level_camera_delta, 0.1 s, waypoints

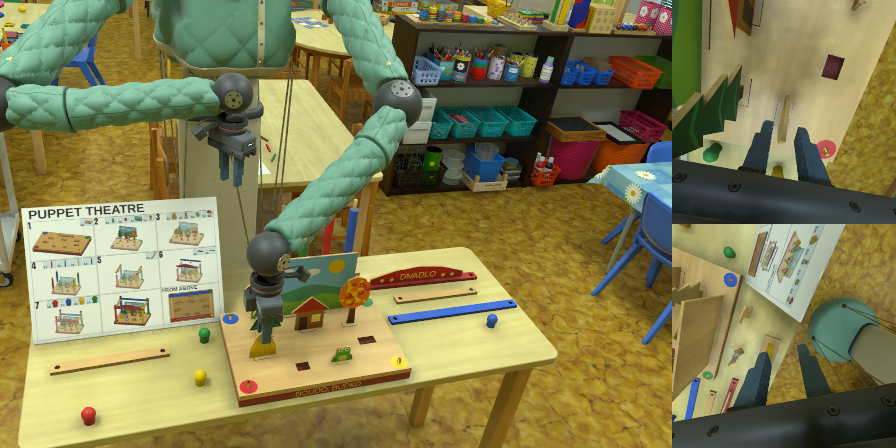R -171 688 1267, 0 100 0, -80 0 60, 32. L -54 903 984, 1 100 0, 31 0 -95, 26. Camera 1006, 6 53 85, 99 -11 0

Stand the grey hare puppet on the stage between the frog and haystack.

R500500500500500500500 L503409511500500500506
